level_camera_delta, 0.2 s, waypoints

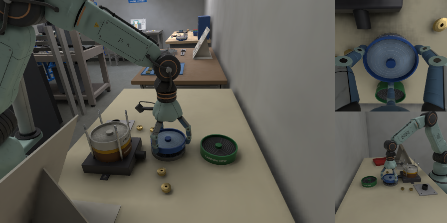R -16 385 523, -1 100 -1, 61 1 79, 113, tips 0 -65 148, 56 31 147, -56 32 147. Base. Camera 431, -2 47 88, 100 5 0

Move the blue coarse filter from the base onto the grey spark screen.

R499506499500500499485t500520501i471484499m530484499 B500500500
